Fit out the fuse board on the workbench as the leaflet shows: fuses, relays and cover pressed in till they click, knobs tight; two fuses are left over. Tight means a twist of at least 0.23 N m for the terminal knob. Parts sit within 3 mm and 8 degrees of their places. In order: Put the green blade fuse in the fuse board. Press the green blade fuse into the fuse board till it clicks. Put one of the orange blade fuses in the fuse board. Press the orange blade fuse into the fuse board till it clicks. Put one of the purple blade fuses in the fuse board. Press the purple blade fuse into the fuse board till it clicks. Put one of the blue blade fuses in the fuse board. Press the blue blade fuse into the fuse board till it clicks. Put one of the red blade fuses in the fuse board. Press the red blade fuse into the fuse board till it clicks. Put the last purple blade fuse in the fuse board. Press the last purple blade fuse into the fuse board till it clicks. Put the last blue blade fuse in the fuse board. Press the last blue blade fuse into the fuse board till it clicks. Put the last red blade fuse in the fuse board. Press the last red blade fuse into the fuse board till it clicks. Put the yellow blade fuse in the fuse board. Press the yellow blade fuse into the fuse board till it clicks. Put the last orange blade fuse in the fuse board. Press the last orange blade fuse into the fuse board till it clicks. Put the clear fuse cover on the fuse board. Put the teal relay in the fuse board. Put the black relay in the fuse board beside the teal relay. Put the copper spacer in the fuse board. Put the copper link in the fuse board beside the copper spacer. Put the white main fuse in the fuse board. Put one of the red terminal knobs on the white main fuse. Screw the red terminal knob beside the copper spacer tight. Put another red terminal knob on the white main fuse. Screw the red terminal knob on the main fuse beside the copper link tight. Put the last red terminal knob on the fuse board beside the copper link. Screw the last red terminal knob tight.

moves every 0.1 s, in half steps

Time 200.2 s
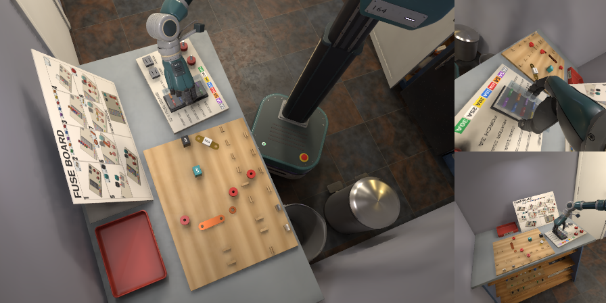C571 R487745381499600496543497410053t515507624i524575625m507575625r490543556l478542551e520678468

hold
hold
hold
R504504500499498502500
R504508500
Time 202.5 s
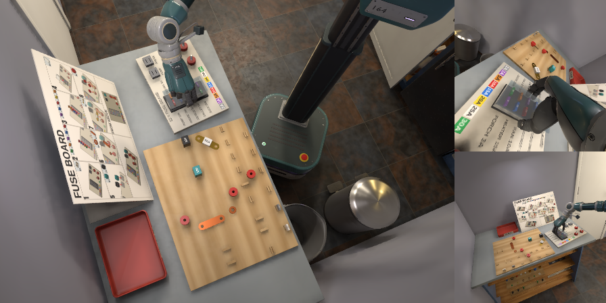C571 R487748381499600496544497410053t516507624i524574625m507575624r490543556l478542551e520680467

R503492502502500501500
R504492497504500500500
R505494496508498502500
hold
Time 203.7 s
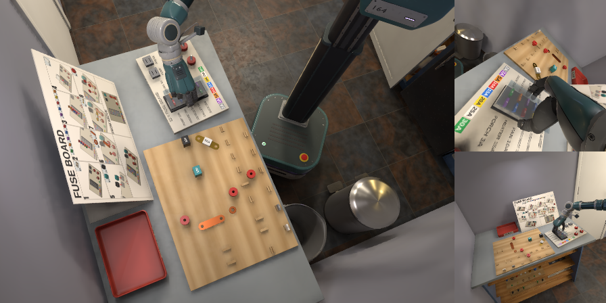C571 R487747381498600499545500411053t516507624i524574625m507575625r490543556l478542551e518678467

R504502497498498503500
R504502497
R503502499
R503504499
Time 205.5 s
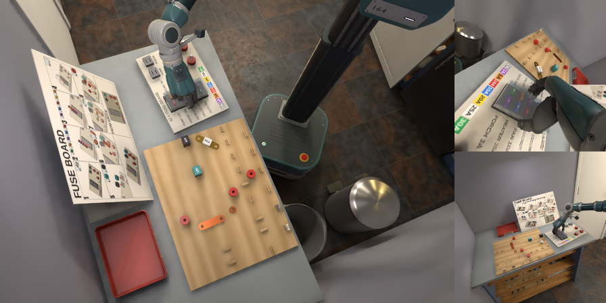C571 R487750380497600498545500411053t515507624i524574625m507575625r490543556l478542551e519680466

Rt501539493
hold
Rt501530496i498487498m499487496
Rt500510500i499496500m500495499
R503498499t500499500i500501500m500501500
Rt500499500m500501500
R503498499t500499500i500502500m500502500
R503496499t500499500i500502500m500502500
R503494499t500497500i500507500m500507500r500499501l500499501
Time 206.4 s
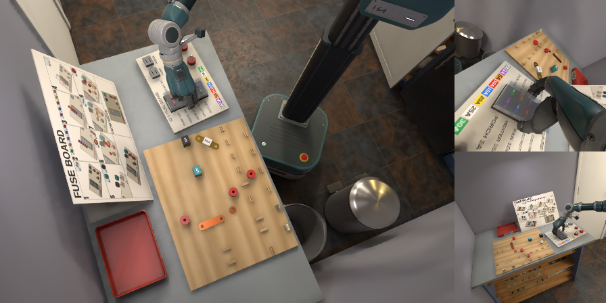C571 R487749380497600498545499411059t515503624i524577625m506577625r490543556l478542551e519680466

R502486501t500494500i500513500m500513500r500499502
R502478501t500494500i500514500m500513500r500498506l501498505
R502464501t500499500r500499504l501499504
R502456501t500503500
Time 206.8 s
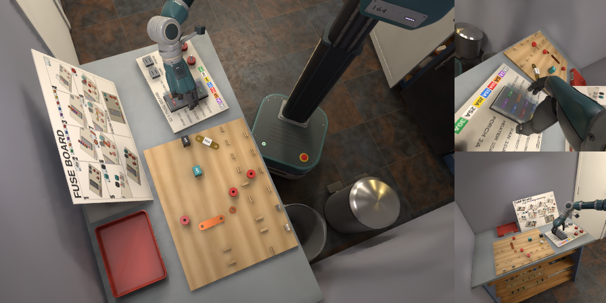C571 R487745380497600498545499411079t515497624i524592625m506591625r490541561l478539555e519678467

R502456501t500504500r500498503l500500502e492478509
R502464501r500498504
R502480501l500500502
Rr500500502
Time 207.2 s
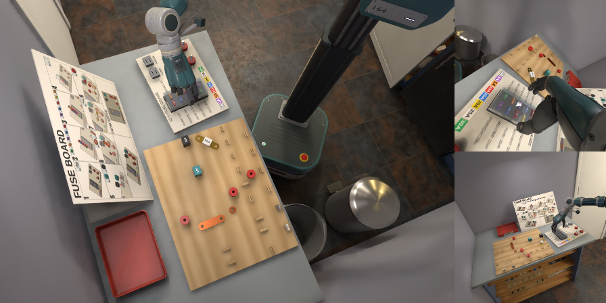C571 R487737380497600497546499411076t515501624i524592625m507592625r490539564l478539557e518674469

R503500499502500501500r500501501l501500502
Rr500501501
Rr500501501
R503498499t500504500i500497500m500497500l500500501
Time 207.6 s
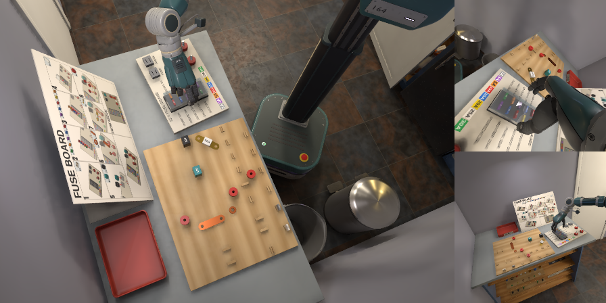C571 R487738380496600498546500411076t515501624i524592625m507592625r490540566l479539559e517674469

R504490493t500509500i500492500m500491500
R506484485500506500500t500513500i500488500m500488500
R508486470500518500500t500512500i500488500m500488500
R510490457500530500500t500511500i500488500m500489500
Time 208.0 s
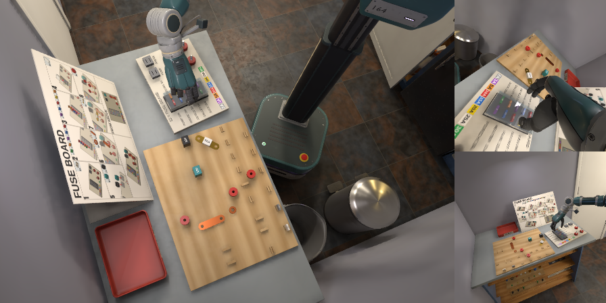C571 R488735377497600498540500409052t516513624i524580625m506580625r490540566l478539560e517674468

R511494451500536500500t500503500i499498500m500498500
R512498450497538501500t500513498i499494499m500494499r500500498l501500498
R512500450497538501500t499501500i500497500m500498500r500500499l501500500e489498487
R511498451498538499500t500501500i500498500m500499500r500500501
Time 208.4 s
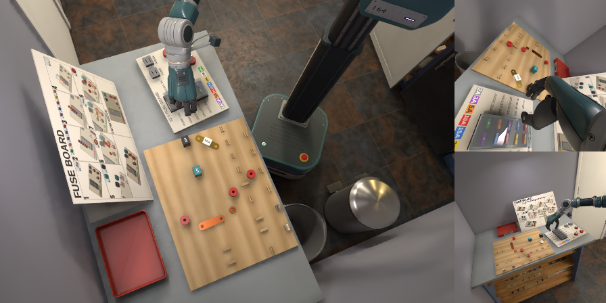C571 R490735366497600499515499401034t515524623i523573625m506572625r490540565l479539559e515674466

R511498451500538500500t501512498i500493499m500493499r500500499l500500499
R512498450499538502500t500500501i500499500m500500501r500500501l500500501
R512498450497540501500t500506499i500496499m500496499r500500499l500500499
R512498450497540501500t499493501i500503501m500503501r500500501l500500501
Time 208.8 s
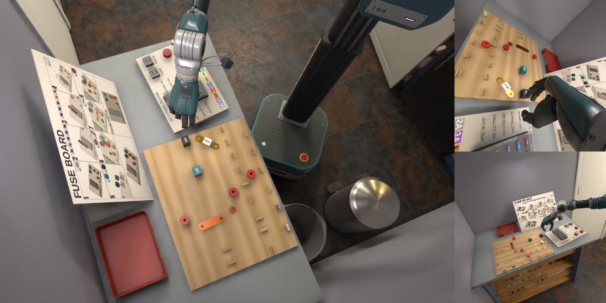C571 R492735356497600499487498401029t515526624i524569625m506570625r490540566l479539559e513677460

R511498451497538501500
R512496450497538501500
R514496451497538501500
R512496450497538501500
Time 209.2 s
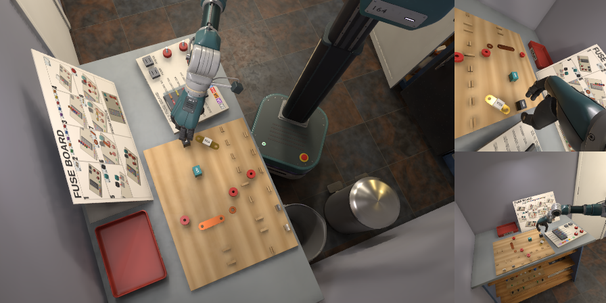C571 R494735344497600498457497410035t515522624i523572626m506572625r490540566l479539559e518692447

R511498451497538501500
R511498451497538501500
R513498452499538502500
R513496452499536502500
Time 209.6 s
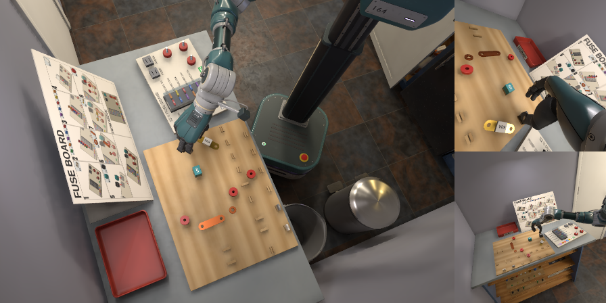C571 R496735335497600498436496423035t515522624i523572626m506572625r490540566l479539559e522700436

R513498452497536501500
R513500452497538501500
R512508454499538502500
R510516457499538502500e530520430
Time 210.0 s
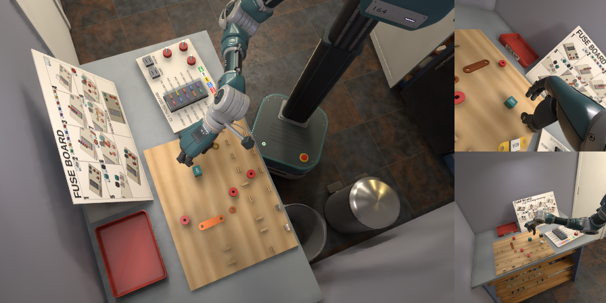C571 R498736325496600498418496443035t515522624i523572626m506572625r490540566l479539559e530708420

R509528468499536502500
R507534483497534501500
R506534494497522501500
R504526500499510502500
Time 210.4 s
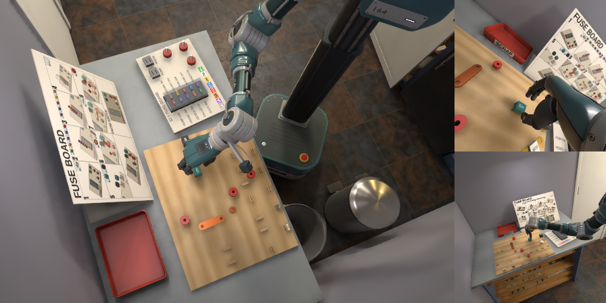C571 R499743320496600498407495463035t515522624i523572626m506572625r490540566l479539559e536711411

R502514501
hold
R502500501
hold
R503498502
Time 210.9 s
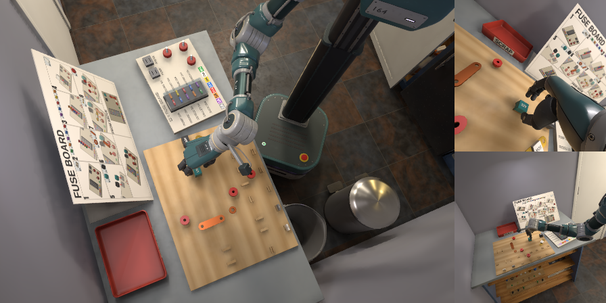C571 R499745320495600498407495464035t515522624i523572626m506572625r490540566l479539559e537711411

hold
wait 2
R502514501
R500526500500498500500
R500530500
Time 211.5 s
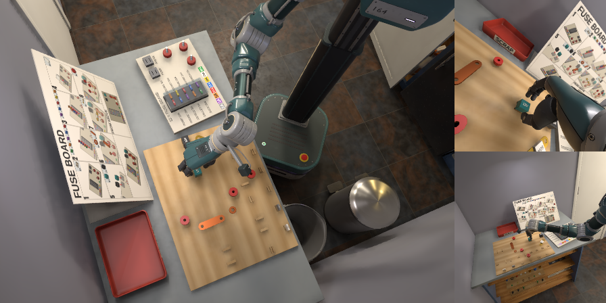C571 R499748320495600498407495464035t515522624i523572626m506572625r490540566l479539559e537712412

R500524500
R503512499
hold
hold
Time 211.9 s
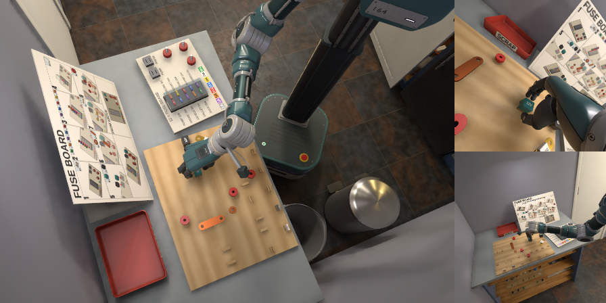C571 R499751320495600498407495464035t515522624i523572626m506572625r490540566l479539559e538712412

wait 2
Rt500503500i500496500m500497500
Rt500505500i500494500m500495500
Rt500505500i500494500m500494500
Rt500504500i500494500m500494500
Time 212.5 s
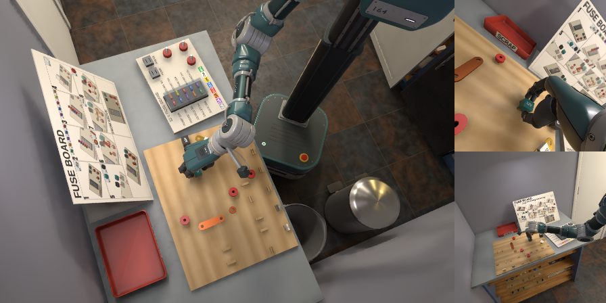C571 R499751320495600498407495464026t515526624i523566626m506567626r490540566l479539559e538712412

Rt500504500i500494500m500494500
Rt500504500i500494500m500494500
Rt500501500i500499499m500494499
R503500502t501511497i499493498m499495498r500500499l500500499
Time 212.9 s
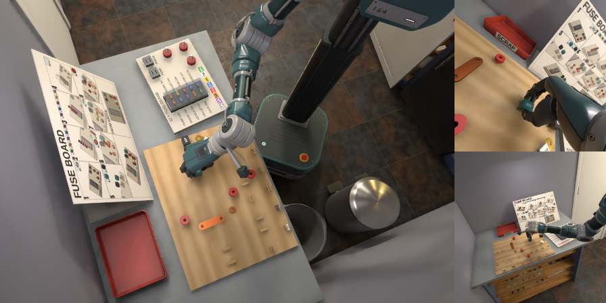C571 R498751320495600498407495464019t515528625i524562626m507562626r490540566l479539559e538712412

Rt503524492i498488496m499490495r500500497l500500497
Rt504534485i497483493m499486492l501500497
R503496502t504532486m499485492r500500497
R503484502t503532486i497482493m499484492r500500497l501501498
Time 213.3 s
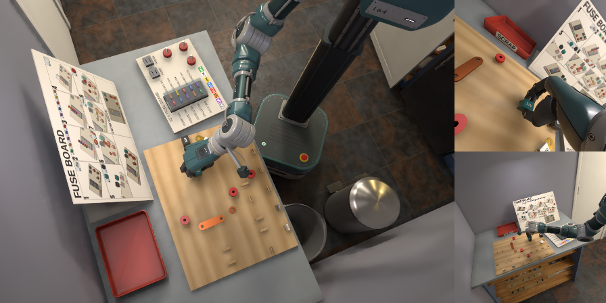C571 R499751320495600498407495464016t515531624i523561625m506561625r490540563l479539557e538712412

R503470502i498481493r500500497l501500498
R502450505500498500500r500500497l500500498
R496434511r500500497l500500498
R483436539e468484528
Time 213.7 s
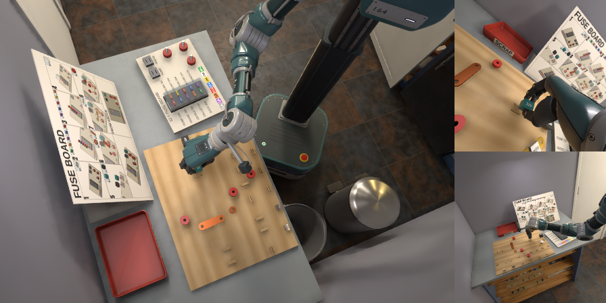C571 R498742321495600498407495463016t515530624i524561626m506561625r490540560l479540554e536711412

R471448568500498500500r500501498l500501498
R461470590
R458490600500498500500
R457500602500498500500r500501499l500501499
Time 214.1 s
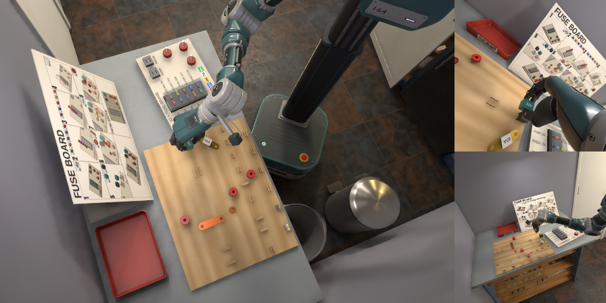C571 R490735338495600498408495462016t515530624i524561626m506561625r490541558l479541552e530708428

R455500601500496500500
R455500601
R454500603502498501500r499501499
R454502603502498501500
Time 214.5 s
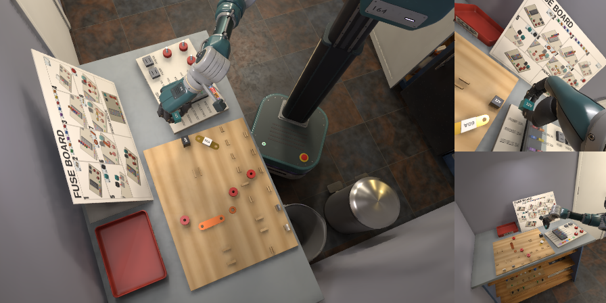C571 R480735359495600497409494459016t515530624i524561626m506561625r490542557l478542551e529702449

R455500601
R457500602500498500500
R457500602
R456502604500498500500
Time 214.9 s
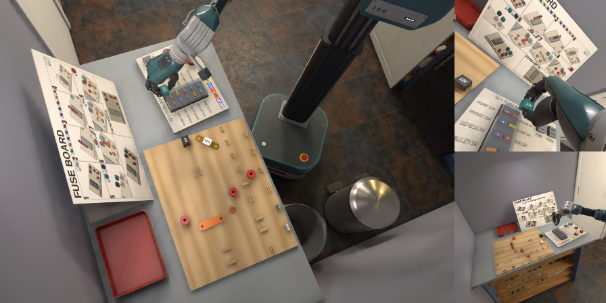C571 R470735380495600497410494458016t515530624i524561626m506561625r490542556l478542551e533694466

R457502602
R456500599502498501500e519458556
R458502596502496501500
R461506586
